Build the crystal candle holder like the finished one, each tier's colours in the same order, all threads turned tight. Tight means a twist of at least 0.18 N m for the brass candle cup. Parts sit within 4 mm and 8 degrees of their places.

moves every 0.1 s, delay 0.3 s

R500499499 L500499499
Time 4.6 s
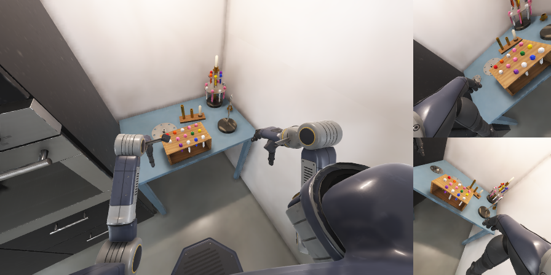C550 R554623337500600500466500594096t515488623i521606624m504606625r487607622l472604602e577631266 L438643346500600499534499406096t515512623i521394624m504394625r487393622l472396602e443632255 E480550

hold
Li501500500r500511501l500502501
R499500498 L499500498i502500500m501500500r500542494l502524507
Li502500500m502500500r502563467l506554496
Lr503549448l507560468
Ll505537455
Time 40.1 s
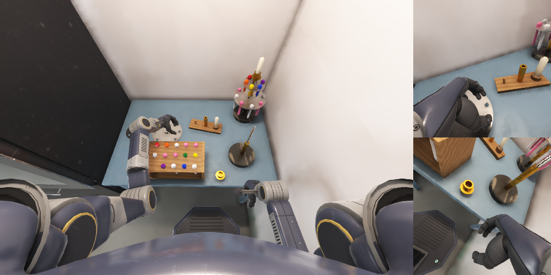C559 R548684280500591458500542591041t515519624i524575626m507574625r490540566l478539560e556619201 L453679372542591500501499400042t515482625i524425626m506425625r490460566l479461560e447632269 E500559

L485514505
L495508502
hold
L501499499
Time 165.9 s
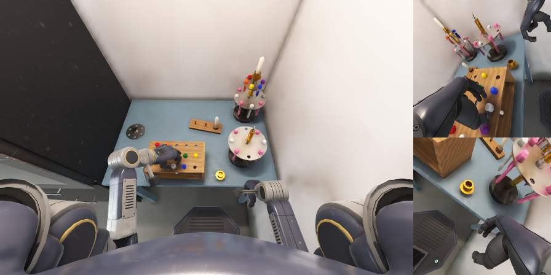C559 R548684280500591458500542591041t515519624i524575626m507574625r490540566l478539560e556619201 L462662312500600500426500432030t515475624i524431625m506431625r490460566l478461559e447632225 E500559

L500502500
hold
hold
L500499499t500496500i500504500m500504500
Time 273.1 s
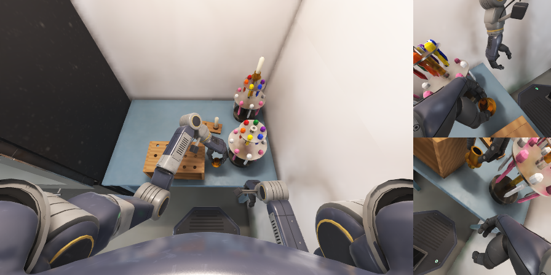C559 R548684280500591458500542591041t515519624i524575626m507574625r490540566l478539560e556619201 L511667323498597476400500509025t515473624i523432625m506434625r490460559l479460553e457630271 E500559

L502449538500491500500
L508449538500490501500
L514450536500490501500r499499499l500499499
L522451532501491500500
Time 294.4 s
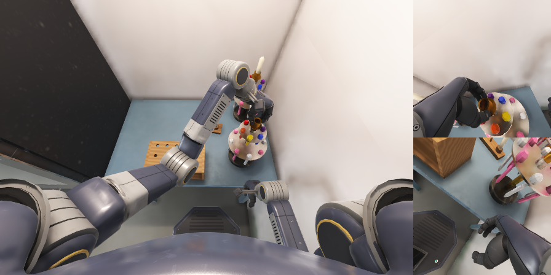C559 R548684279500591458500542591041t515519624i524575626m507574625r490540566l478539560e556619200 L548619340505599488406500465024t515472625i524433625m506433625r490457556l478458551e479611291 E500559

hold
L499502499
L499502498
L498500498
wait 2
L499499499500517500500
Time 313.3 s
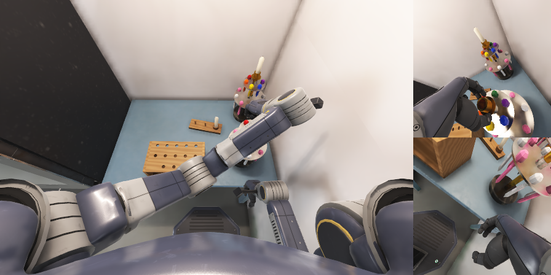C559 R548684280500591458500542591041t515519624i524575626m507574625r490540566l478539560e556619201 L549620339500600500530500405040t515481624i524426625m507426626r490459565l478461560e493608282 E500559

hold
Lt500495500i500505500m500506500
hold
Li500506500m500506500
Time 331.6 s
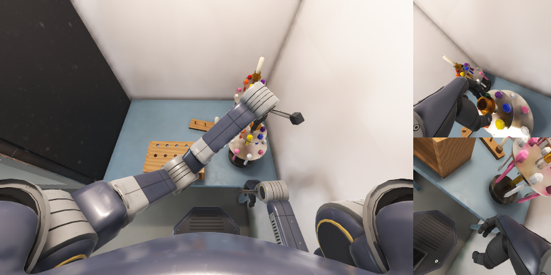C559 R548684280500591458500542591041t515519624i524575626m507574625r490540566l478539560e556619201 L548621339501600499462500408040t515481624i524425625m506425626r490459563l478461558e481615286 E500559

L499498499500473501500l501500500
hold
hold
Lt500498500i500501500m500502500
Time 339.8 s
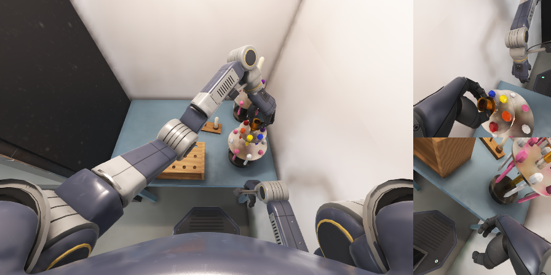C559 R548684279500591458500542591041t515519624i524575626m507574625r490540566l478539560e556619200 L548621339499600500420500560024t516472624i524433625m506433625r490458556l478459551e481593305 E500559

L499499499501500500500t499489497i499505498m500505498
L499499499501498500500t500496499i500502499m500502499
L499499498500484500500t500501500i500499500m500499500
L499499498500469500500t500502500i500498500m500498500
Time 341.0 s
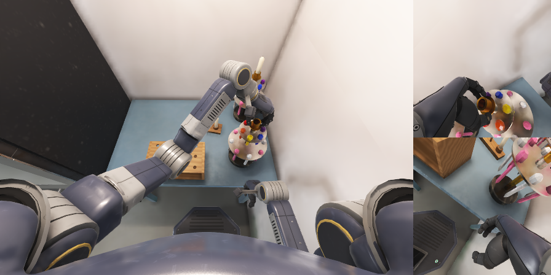C559 R548684279500591458500542591041t515519624i524575626m507574625r490540566l478539560e556619200 L548621339499600500402499482038t515479624i524426625m506426625r490459559l478459552e474611295 E500559

L501499499500447500500r500500502l500500502
L500500499500446501500r500500502
L500500499500446501500r500500502
L500499499500446501500
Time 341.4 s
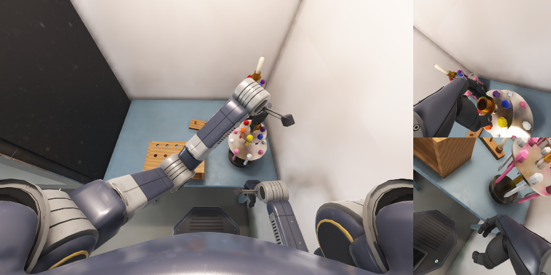C559 R548684280500591458500542591041t515519624i524575626m507574625r490540566l478539560e556619201 L548621339500600499444500417040t515481624i524425625m506426625r490459563l479461558e478615287 E500559

L500499499500453501500r500500501
L499499499500473500500
hold
L498499499
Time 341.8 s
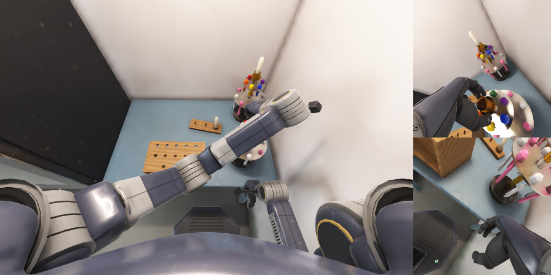C559 R548684280500591458500542591041t515519624i524575626m507574625r490540566l478539560e556619201 L548621339500600500522500402041t515481624i524425625m506426625r490459565l478461559e491608285 E500559

hold
Lt500495500i499505500m500505500
hold
Li500505500m500505500
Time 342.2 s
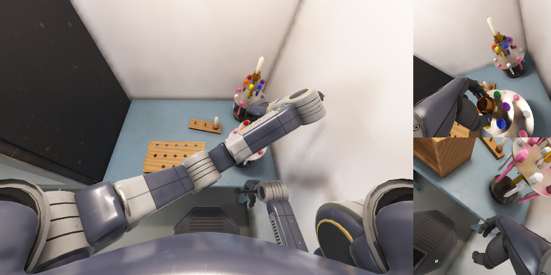C559 R548684280500591458500542591041t515519624i524575626m507574625r490540566l478539560e556619201 L548621339500600500544500410041t515481624i524425625m506426625r490459566l478461559e496603284 E500559

Lt500496500i500504500m500505500
Li500504500m500505500
Lt500496500i500505500m500500499
Lt500498500i500501500m500502499
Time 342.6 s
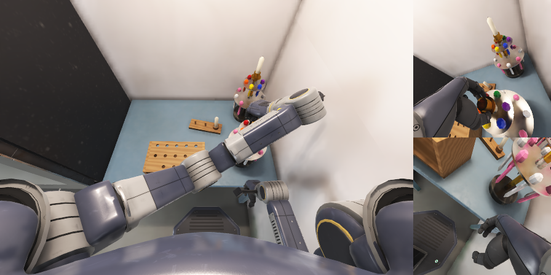C559 R548684280500591458500542591041t515519624i524575626m507574625r490540566l478539560e556619201 L549621339500600500544500410031t515476624i524430625m506431625r490459566l478461559e496603284 E500559

Lt501487496i499505498m500507497r500500499l501500499
Lt501480494i498509497m499511496r500500497l501500497
hold
L499499499500506500500i499510498m500511497r500500497l501500497
L499499498500527500500t502481494r500500497
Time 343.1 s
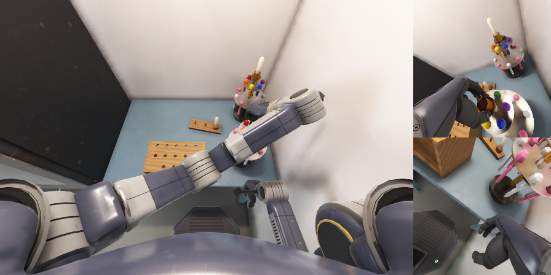C559 R548684280500591458500542591041t515519624i524575626m507574625r490540566l478539560e556619201 L549621339500600500544500410026t515473624i524432625m506433625r490459565l479461559e496603284 E500559

L498499498500546500500i499510497m500511496l500500498
L498499498500554500500t502479493i498511497m500512495r500500497l500500498
L499499498500554500500t501478493l500500498
L499499498500554500500t500476491i498513496m500513495r500499497l500499498
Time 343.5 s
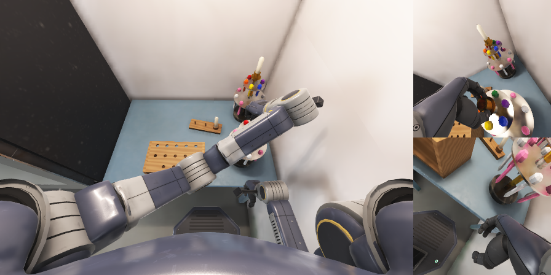C559 R548684280500591458500542591041t515519624i524575626m507574625r490540566l478539560e556619201 L548621339500600500518500402024t516472624i524433625m506433625r490460561l479460555e492606285 E500559

L499499498500555499500t500475491i498514496m499514495l500499498
L499499498500555499500
L499499498501551499500r499499499l500499499
L499498498501541499500
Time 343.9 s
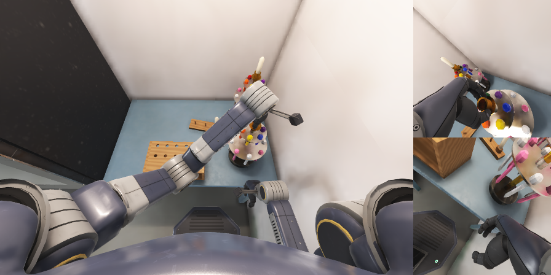C559 R548684279500591458500542591041t515519624i524575626m507574625r490540566l478539560e556619200 L548621339499600499441499419024t517472624i524433625m506434625r490459558l479460553e479615286 E500559

L499498498500532500500
L499499498500528500500t499475491r500499499
L499499498500527500500
L499499498500527500500
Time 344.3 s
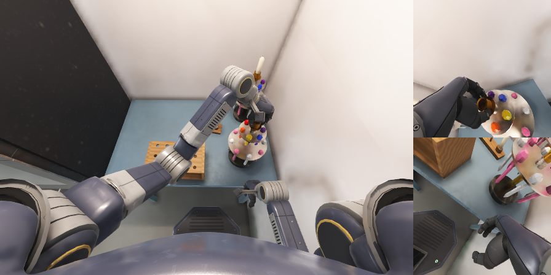C559 R548684279500591458500542591041t515519624i524575626m507574625r490540566l478539560e556619200 L548621339500600500403500475023t517472624i523433625m505434625r490458557l478459551e474613292 E500559

L499499499500527500500t497475491
L499499499500527500500
L499499498500524500500
L499499498500514500500t494475491i499513496m501511495r500499500
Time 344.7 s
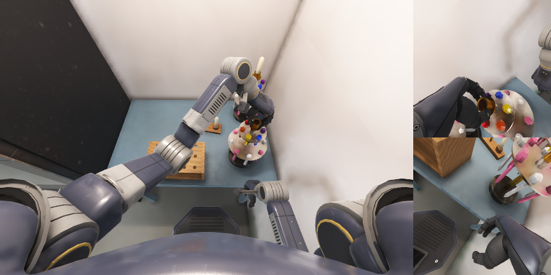C559 R548684279500591458500542591041t515519624i524575626m507574625r490540566l478539560e556619200 L548621339500600500401500516023t518472624i523433625m504435625r490458556l478459551e475607298 E500559

hold
hold
L498499497500501500500t497478492i499512496m501510496
L498499498500502500500t497490497i499505498m501505498
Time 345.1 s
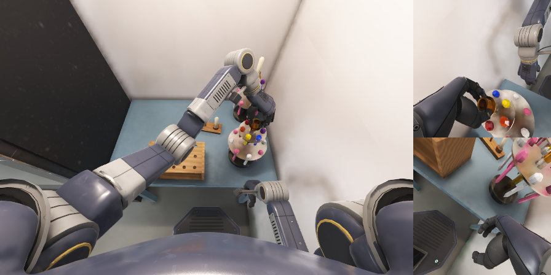C559 R548684279500591458500542591041t515519624i524575626m507574625r490540566l478539560e556619200 L548621339500600500409500542023t519472624i523433625m504436625r490457556l478459551e478599302 E500559

L499499498500502500500t500501500i500499500m500499500
L499499497500502500500t500502500i500498500m500498500
L498499498500502500500t499502500i500497500m500497500
L498498499t499503500i500496500m500497500
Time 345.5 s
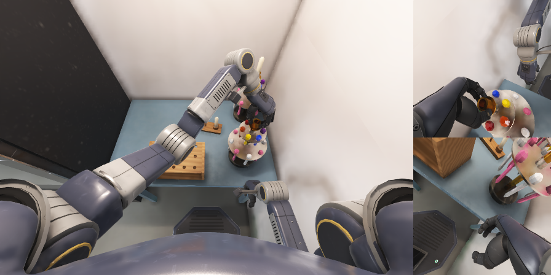C559 R548684279500591458500542591041t515519624i524575626m507574625r490540566l478539560e556619200 L548621339500600500410500543024t520472624i524433625m504435625r490457556l478459551e478599302 E500559

L499491500t498506500i500494500m500493500r500501502l500501502
L498482500t497505500i500496500m501494500r500502506l500501503
L495476504500498500500r500501504l501503504
L490476510500495500500t498501500m501499500r500503504l501501505
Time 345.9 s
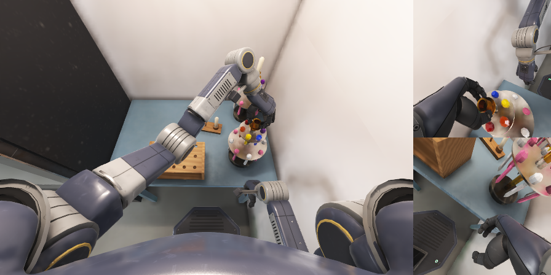C559 R548684279500591458500542591041t515519624i524575626m507574625r490540566l478539560e556619200 L548620339500600500411500545031t519476624i524429625m504431625r490457556l478459551e478598303 E500559

L481490523500489500500m501500500r500502504
L473508534500484500500t499501500l500500503
L469524539500478500500
L469532539501474500500r500499501l500500501
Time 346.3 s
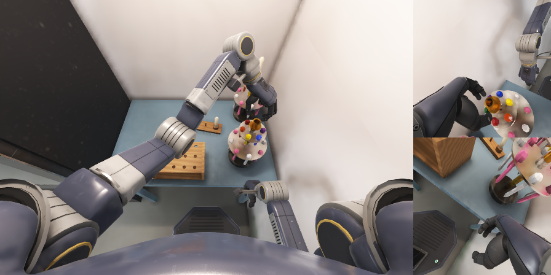C559 R548684280500591458500542591041t515519624i524575626m507574625r490540566l478539560e556619200 L546611343500600500408500540040t516480624i524426625m505426625r490460562l479461557e478595306 E500559

L470536537501472500500r500499501
L472538535500471500500r500499501
L474541534500470500500
L475544532501471500500
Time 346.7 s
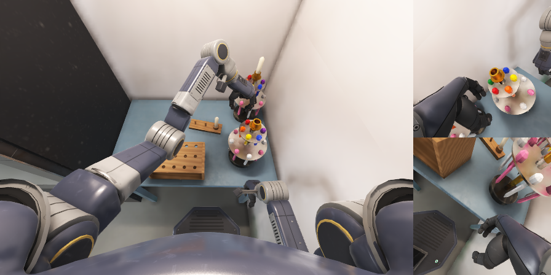C559 R548684279500591458500542591041t515519624i524575626m507574625r490540566l478539560e556619200 L533623360500600500400500506040t516481624i524426625m506426625r490460565l478461559e470599306 E500559

L476546531501472500500
L478547528501474500500
L481547523501479500500
L486544517501484500500
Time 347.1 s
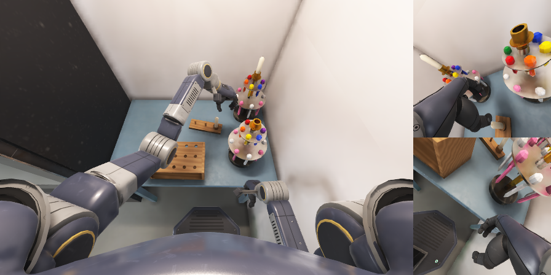C559 R548684279500591458500542591041t515519624i524575626m507574625r490540566l478539560e556619200 L522641375500600499407500463040t516481624i524426625m506426625r490460566l478461559e464607302 E500559

L492534509501490500500
L498523503501494500500
L500512500
hold
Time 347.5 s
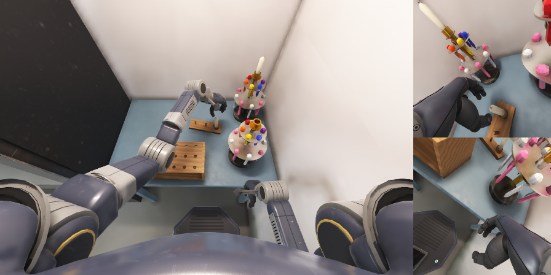C559 R548684279500591458500542591041t515519624i524575626m507574625r490540566l478539560e556619200 L514661385500600499422500438040t516481624i524426625m506426625r490460566l478461559e462611300 E500559

hold
hold
hold
hold
hold
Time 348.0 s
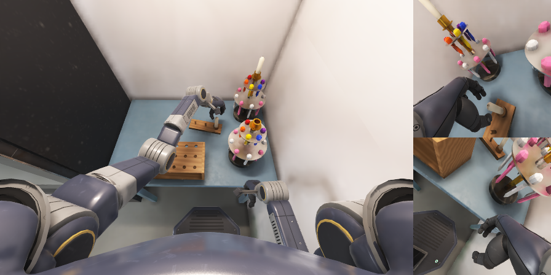C559 R548684279500591458500542591041t515519624i524575626m507574625r490540566l478539560e556619200 L514666385500600500424500435040t516481624i524426625m506426625r490460566l478461559e462611299 E500559

hold
hold
L500499499
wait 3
L501506499t499496500i500504500m500505500
L501514498
L501518498t500496500i500504500m500505500
L500517499t500497500i500503500
L500513499t501495499m500503499
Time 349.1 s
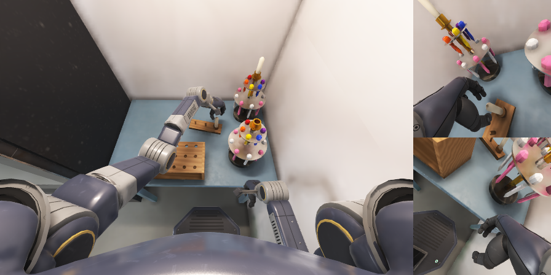C559 R548684279500591458500542591041t515519624i524575626m507574625r490540566l478539560e556619200 L515668385500600500424500435036t515479624i524428625m506428625r490460566l478461559e463611299 E500559

L499509499t500499500m500501500
L499505499t500495499i499502500m500503499
Lt501486497i499507499m500507498r500500497l501500498
Lt500499500i500501500m500501500r499500500l501500500
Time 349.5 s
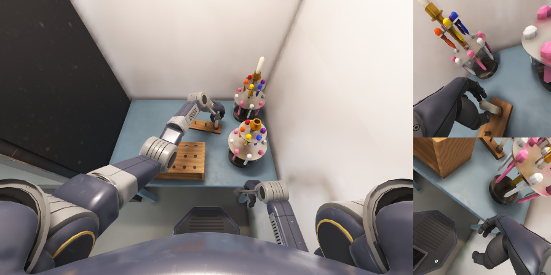C559 R548684279500591458500542591041t515519624i524575626m507574625r490540566l478539560e556619200 L515675385500600500424500435027t515474624i524432625m506433625r490460566l478461559e464610300 E500559

Lt500505501i501498500m500496501r500500501l500500501
Lt499506502m500497502
Lt500498500i500502500m500502500r501500500l500500499
Lt500500501i500500501m500501500r500500501l501500500
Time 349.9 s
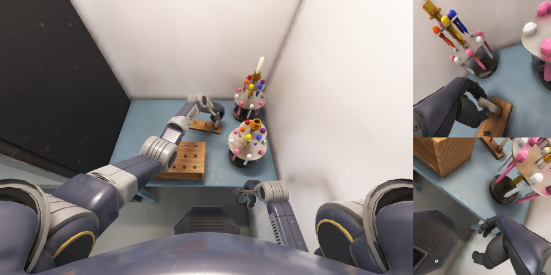C559 R548684279500591458500542591041t515519624i524575626m507574625r490540566l478539560e556619200 L515676385500600500424500435019t515469623i523434625m506436624r490460565l479461559e464610300 E500559

Lt500495501i500503501m500505500
Lt500496500i500504500m500505500r499500500l500500501
Lt500494500i500506500m500505500
Lt500499500i500506500
Lt500497499i500501499m500501499
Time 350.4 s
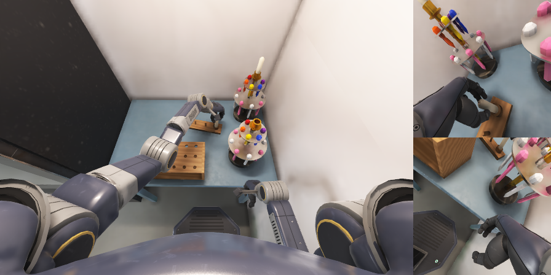C559 R548684279500591458500542591041t515519624i524575626m507574625r490540566l478539560e556619200 L515676385500600500424500435022t515471625i524434626m506436625r490460566l479461559e464610300 E500559

Lt501492497i499502498m500503498r500500499l500500499
Lt501486496i499504498m500505498r500500497l501500497
L500498499
L500492499t501489497i499506499r500500497l501499497
